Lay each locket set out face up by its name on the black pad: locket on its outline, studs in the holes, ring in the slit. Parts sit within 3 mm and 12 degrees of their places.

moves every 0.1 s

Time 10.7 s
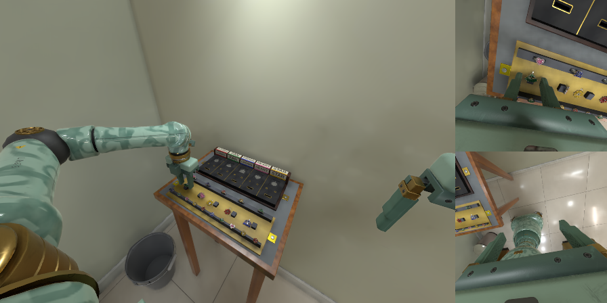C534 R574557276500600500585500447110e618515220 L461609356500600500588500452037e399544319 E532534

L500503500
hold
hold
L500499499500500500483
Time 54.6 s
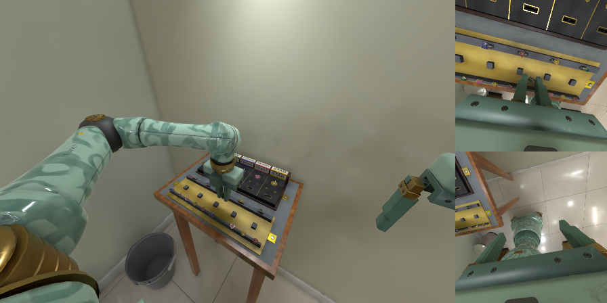C534 R574557276500600500585500447110e618515220 L498600336501600499584499446016e425542333 E532534

L504500551
L504500553
L503500552
L503500552
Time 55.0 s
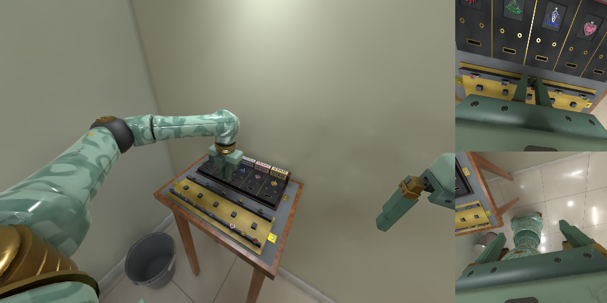C534 R574557276500600500585500447110e618515220 L499600358501600499584499446016e429543334 E532534

L503500547
L504500540501500500500
L503502530
L502504521
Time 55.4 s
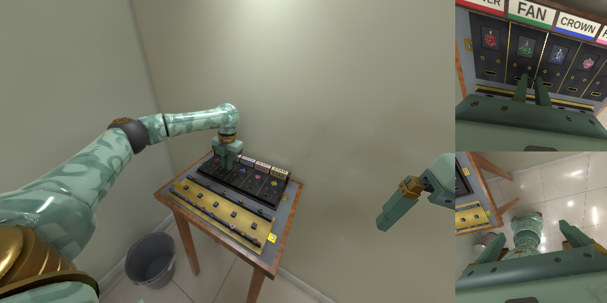C534 R574557276500600500585500447110e618515220 L501601373501600499584499446016e437545336 E532534

L500504511
L500503503
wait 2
L500500500
hold
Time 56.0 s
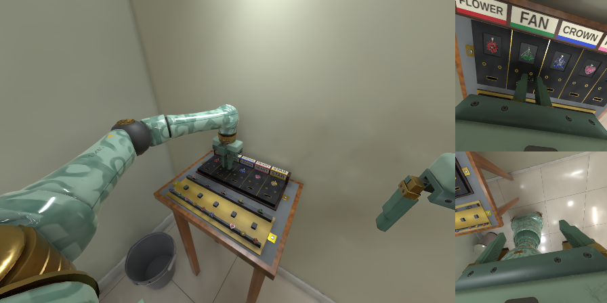C534 R574557276500600500585500447110e618515220 L501602375501600500584499446016e439546336 E532534

hold
hold
L500504499
L500508500
L499508500
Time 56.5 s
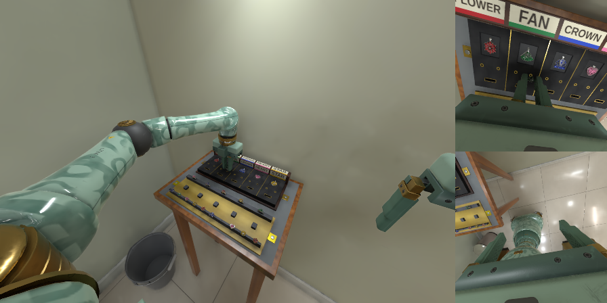C534 R574557276500600500585500447110e618515220 L501604375501600500584499446016e439547336 E532534

L499506500
L499504499
L500504499
L500504499
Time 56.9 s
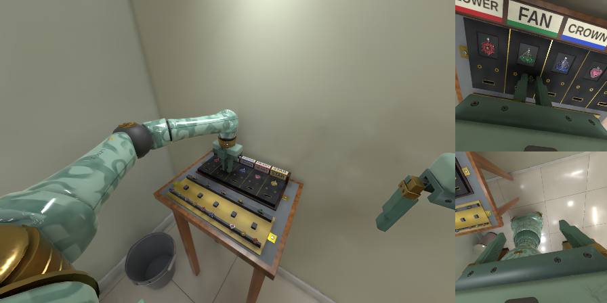C534 R574557276500600500585500447110e618515220 L501606375501600500584499446016e439548336 E532534

L500505500
L500504500
hold
L500500499
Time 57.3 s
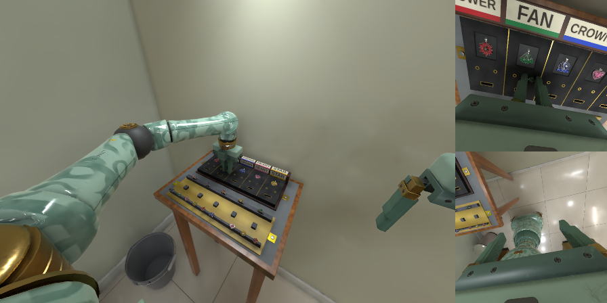C534 R574557276500600500585500447110e618515220 L501608375501600500584499446016e439549336 E532534

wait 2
L500500499500500500510
L500500499500500500504
L500498499
L500493499
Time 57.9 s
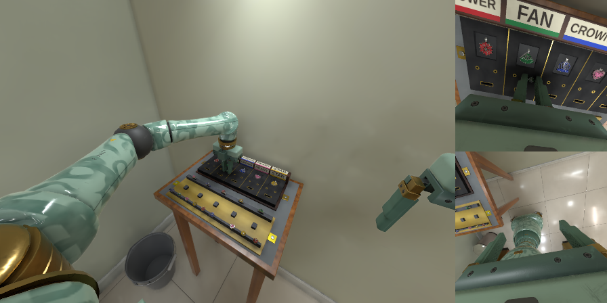C534 R574557276500600500585500447110e618515220 L501608375501600500584500446016e439549336 E532534

L498487497500500500510
L494484492
L489485484
L483491475
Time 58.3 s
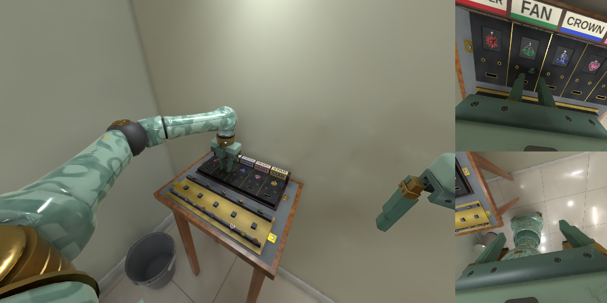C534 R574557276500600500585500447110e618515220 L499602372501600501584500446026e435546335 E532534

L478496466
L475498461
L473499458
L472500457
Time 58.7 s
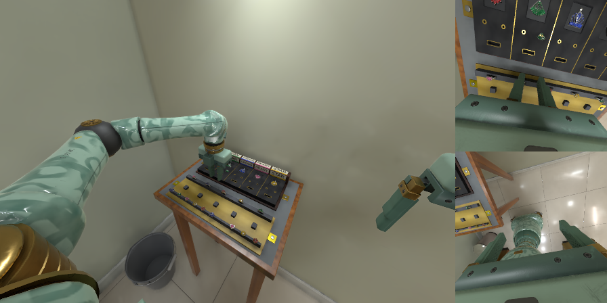C534 R574557276500600500585500447110e618515220 L489601356501600501584500446026e420545331 E532534

L472500457
L471500457
L474501461
L479504467
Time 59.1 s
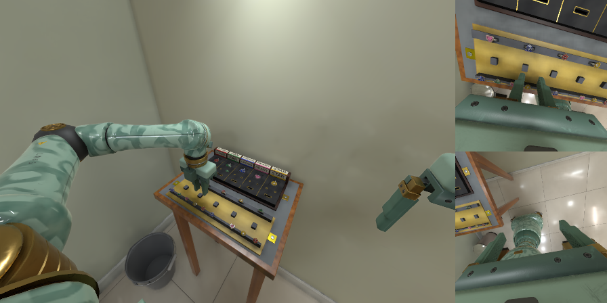C534 R574557276500600500585500447110e618515220 L477601340501600501584500446026e406544324 E532534

L486506477
L492508488
L497506496
L499503499
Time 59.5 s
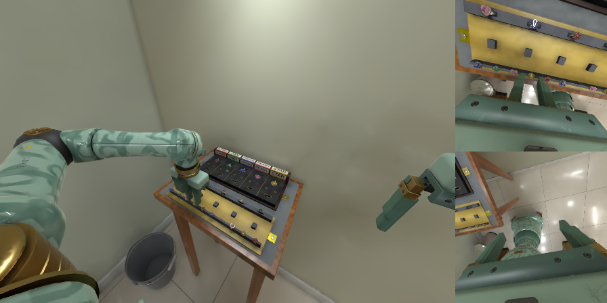C534 R574557276500600500585500447110e618515220 L473604333501600501584500446026e401545321 E532534

hold
hold
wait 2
L500503499
L500507499
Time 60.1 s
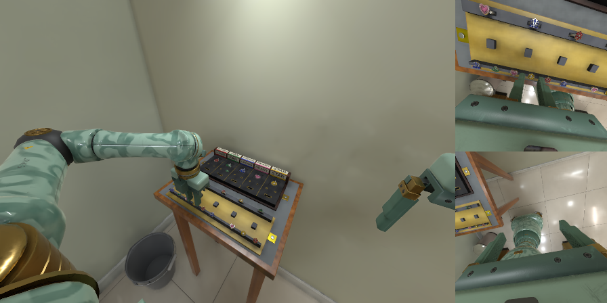C534 R574557276500600500585500447110e618515220 L473605333500600500584500446026e401545321 E532534

L500508499
L500506500
L500504500
hold
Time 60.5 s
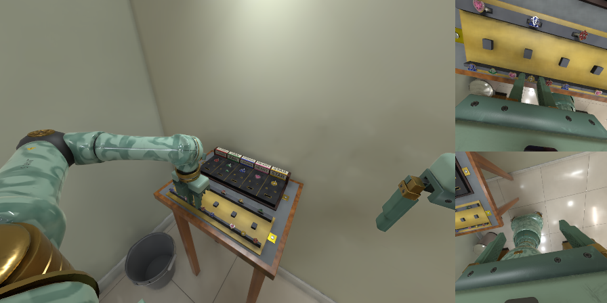C534 R574557276500600500585500447110e618515220 L473608333500600500584500446026e402546321 E532534

hold
L500500500500500500483
hold
hold
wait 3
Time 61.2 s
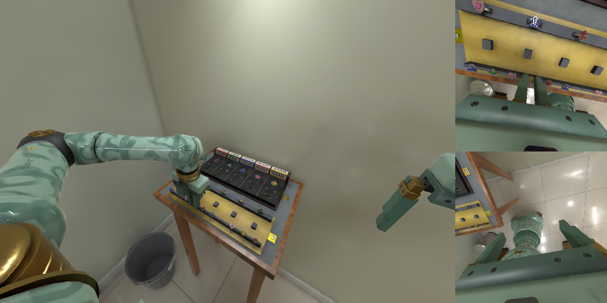C534 R574557276500600500585500447110e618515220 L473608333500600500584500446014e402546321 E532534

L500494499500500500490
L501487500
L505482501
L513481503
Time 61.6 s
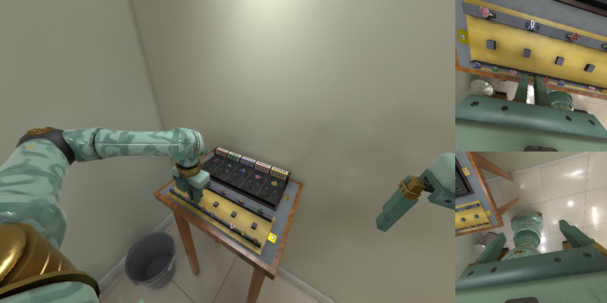C534 R574557276500600500585500447110e618515220 L475603334500600500584500446014e402545322 E532534

L524487506
L535493510
L543498512
L548499513
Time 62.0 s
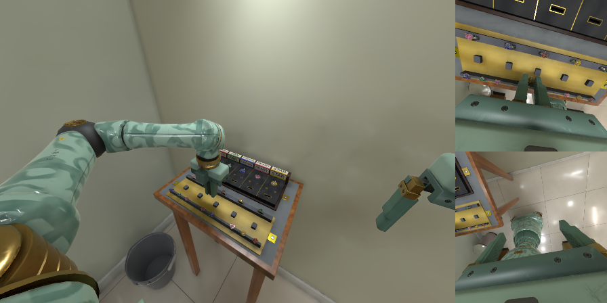C534 R574557276500600500585500447110e618515220 L490600338500600499584500446014e415544329 E532534

L550500513
L550499513
L551499514
L550500514
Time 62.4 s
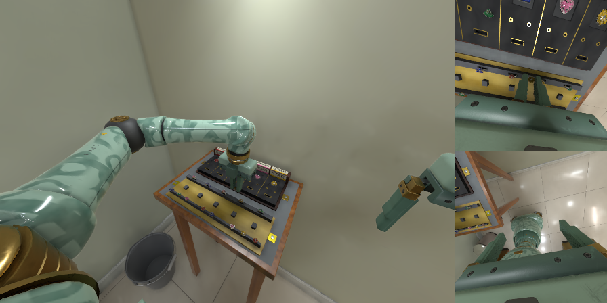C534 R574557276500600500585500447110e618515220 L511600344500600499584500446014e436544336 E532534

L550500513
L549500513
L545499512
L539500511
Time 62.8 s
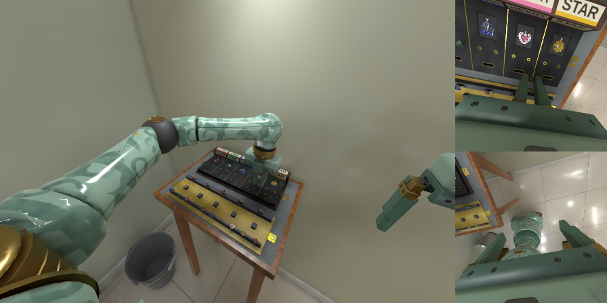C534 R574557276500600500585500447110e618515220 L531600349500600499584500446014e457544336 E532534

L529502508
L520504506
L510504503
L503504501
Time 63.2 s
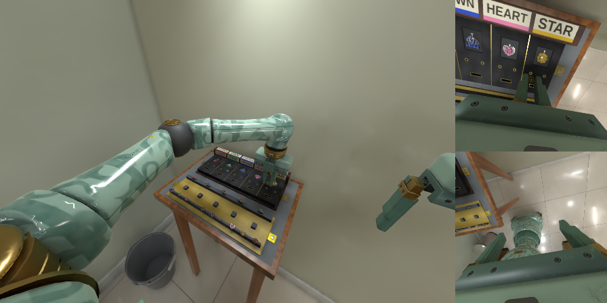C534 R574557276500600500585500447110e618515220 L538601351500600500584500446014e467545334 E532534

hold
hold
L499499500
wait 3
L499504500
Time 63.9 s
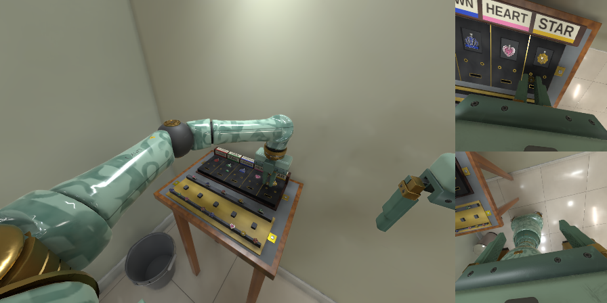C534 R574557276500600500585500447110e618515220 L538602351500600500584500446014e467546334 E532534

L499508500
L499508499
L500505499
L500504499
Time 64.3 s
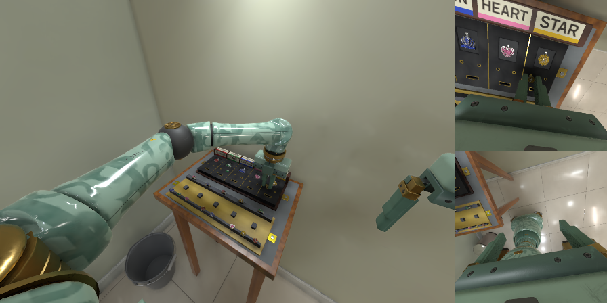C534 R574557276500600500585500447110e618515220 L538605351500600500584499446014e467547334 E532534

L500504500
L499505500
L500505499
L500503499
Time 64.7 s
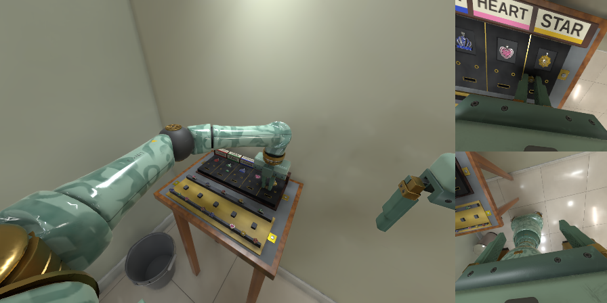C534 R574557276500600500585500447110e618515220 L538607351500600500584500446014e467549334 E532534

L500502500
hold
hold
hold
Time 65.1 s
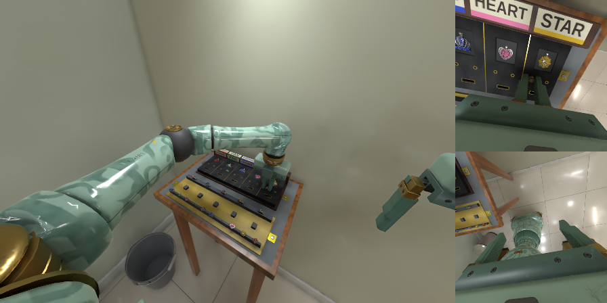C534 R574557276500600500585500447110e618515220 L538608351500600500584500446014e467549334 E532534

L500499499500500500510
L499499499500500500504
hold
hold
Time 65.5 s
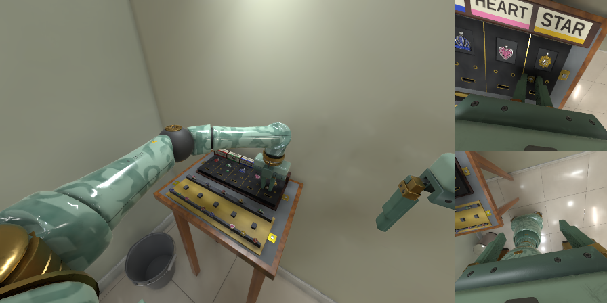C534 R574557276500600500585500447110e618515220 L538608351500600500584500446018e467549334 E532534

L500497500
L500493500
L498488496500500500508
L495484491
